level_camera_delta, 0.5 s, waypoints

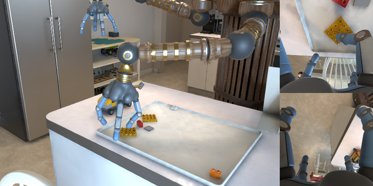R -256 206 1682, 0 100 0, 37 0 -93, 195, tips 0 -110 179, 109 0 179, 0 109 179, -109 0 179. L -88 472 937, -17 99 -1, 98 17 5, 76, tips 0 48 179, 146 0 158, 0 -48 179, -146 0 157. Base. Camera 1439, 0 35 94, 100 -1 0

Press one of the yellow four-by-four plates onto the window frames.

R501500500r500500500 L486516491500500500500t500500500i501500500m500500500r500500500 B500500500
